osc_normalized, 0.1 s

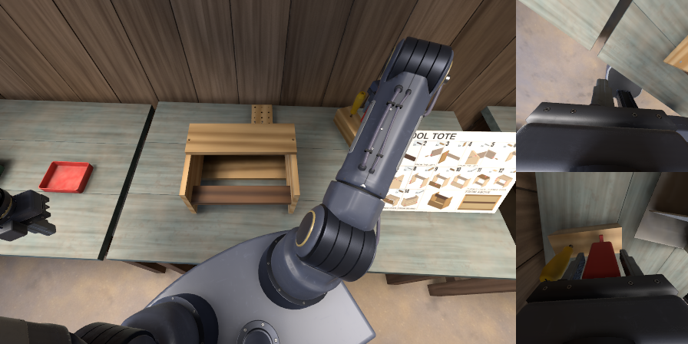R 380 -673 156, 1 2 -100, -98 19 0, 65. L 388 320 282, 0 0 -100, 0 -100 0, 0. Base. Head -27 61. Camera 31 -32 826, 43 -22 -87, -46 -89 0

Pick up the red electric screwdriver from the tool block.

[0.000, 0.000, 0.000, 0.000, 0.000, 0.000, 0.54, 0.000, 0.000, 0.000, 0.000, 0.000, 0.000, 1.00, 0.000, 0.000, 0.000, 0.000, 0.000]
